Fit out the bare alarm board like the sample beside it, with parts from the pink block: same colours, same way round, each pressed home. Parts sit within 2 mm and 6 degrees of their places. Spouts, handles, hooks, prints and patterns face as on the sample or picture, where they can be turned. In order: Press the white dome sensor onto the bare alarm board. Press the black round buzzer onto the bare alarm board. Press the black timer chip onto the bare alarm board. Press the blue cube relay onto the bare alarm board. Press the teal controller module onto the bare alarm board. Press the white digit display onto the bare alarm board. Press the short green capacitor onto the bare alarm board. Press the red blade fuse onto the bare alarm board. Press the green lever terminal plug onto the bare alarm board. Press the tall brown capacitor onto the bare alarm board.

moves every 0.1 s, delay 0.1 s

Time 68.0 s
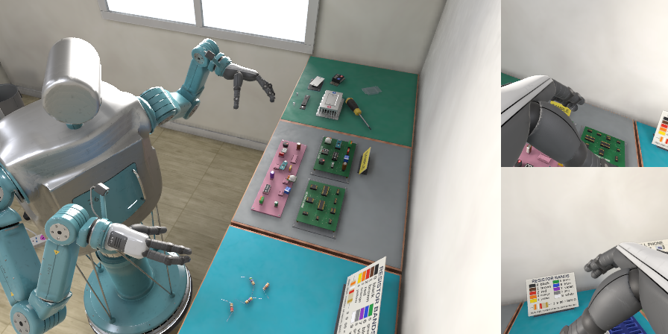C546 R458682368574557536560469426096t515488623i521606624m504606625e375724345 L503678494527557422405505471096t515512623i521394624m504394625e438717544

hold
R500497500e501499503 L500497500
R499490501e503495509 L499491501e499491502
R499481501e503488514 L499483502e499483504
R499475501e503482515 L499476501e501476505
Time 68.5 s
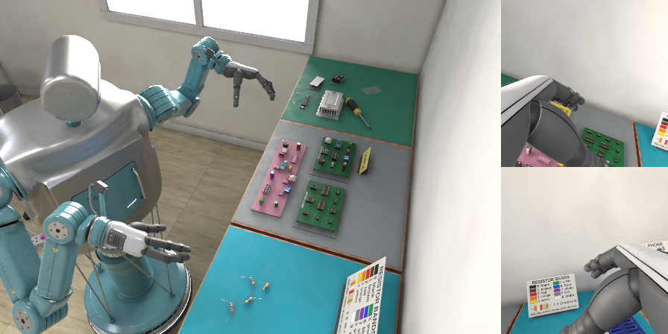C546 R458679368574557536560469426096t515488623i521606624m504606625e376723347 L503675494527557422405505471096t515512623i521394624m504394625e438715544

R499471500e504478513 L499471500e504472506
R500473500e503477511 L500472500e505474505
R501477500e500479510 L501476500e503477503
R501479500e498481510 L501478499e502479502
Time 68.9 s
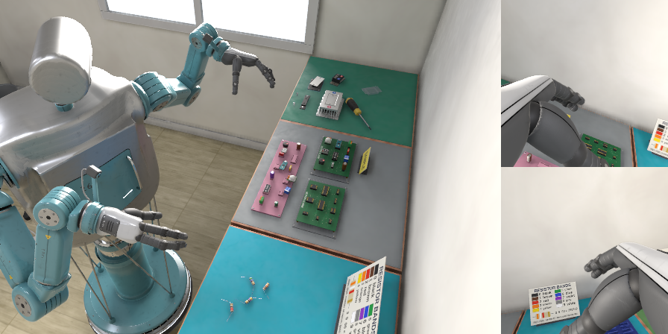C546 R458667368574557536560469426096t515488623i521606624m504606625e377714352 L503664494527557422404505471096t515512623i521394624m504394625e439704547

R500479499e498482511 L500479499e502480501
R501484499e496485513 L500483499e500483499
R501493499e496493512 L501491499e500491498
Re499499507 L501498499e501498498
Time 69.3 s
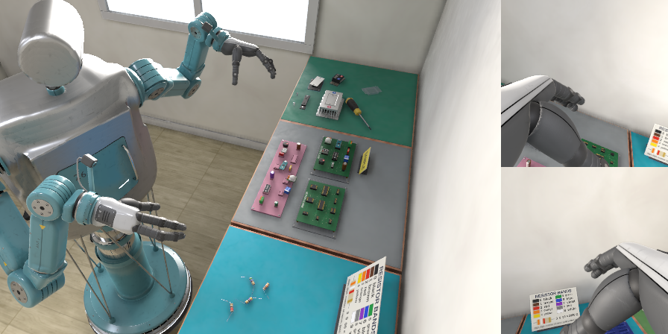C546 R458660368574557536560469426096t515488623i521606624m504606625e376706357 L503656494527557422404505471096t515512623i521394624m504394625e440696547

hold
hold
hold
hold
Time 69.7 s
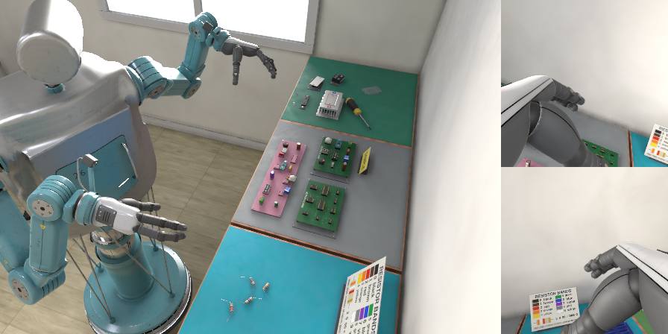C546 R458660368574557536560469426096t515488623i521606624m504606625e376706359 L503656494527557422405505471096t515512623i521394624m504394625e441696546

B500501501
B502507505
B505517512
B507527520
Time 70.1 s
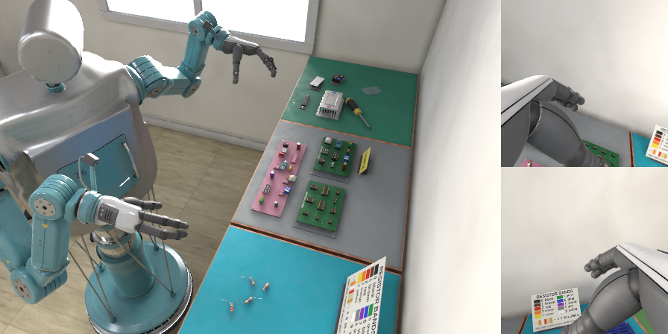C546 R460660370574556537560469427096t515488623i521606624m504606625e378706359 L504656496528557423405506470096t515512623i521394624m504394625e441695547

B509537528
B512546534
B513553538
B514558542
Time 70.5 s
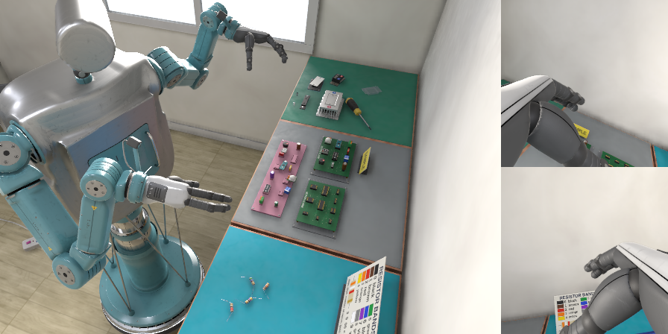C546 R482660388570557543567469432096t515488623i521606624m504606625e398706369 L515656517535557425408506461096t515512623i521394624m504394625e447695561

B515562546
B515564547
B515564547
B515562546
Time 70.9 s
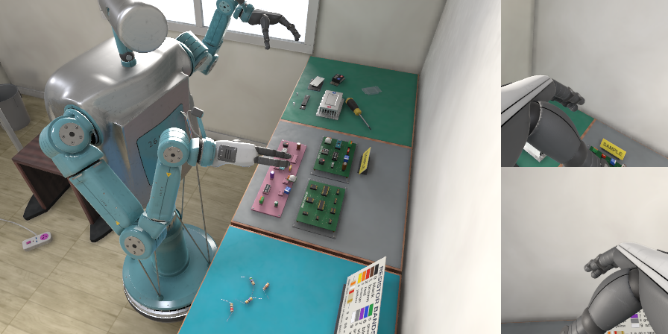C546 R518660424562557554577469444096t515488623i521606624m504606625e441706394 L529656557546557432415505447096t515512623i521394624m504394625e455695592

B514558544
B513553540
B511547535
B510539529
